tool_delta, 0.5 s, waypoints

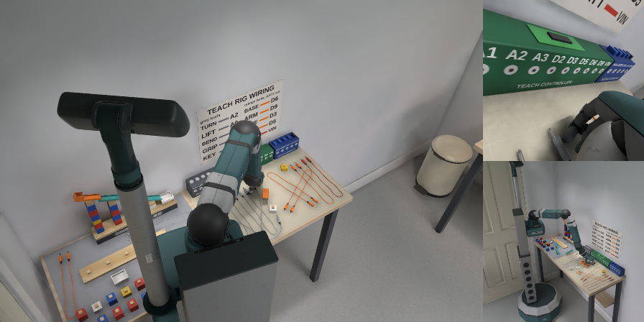R 77 1453 1252, -11 99 5, 45 0 89, 16, tips 17 24 107, 17 66 108, 7 44 69. Base. Camera 1449, 1 71 70, 100 -1 0

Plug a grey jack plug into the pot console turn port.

R523454442500497491496t500503499i500498499m500500504 B500500500
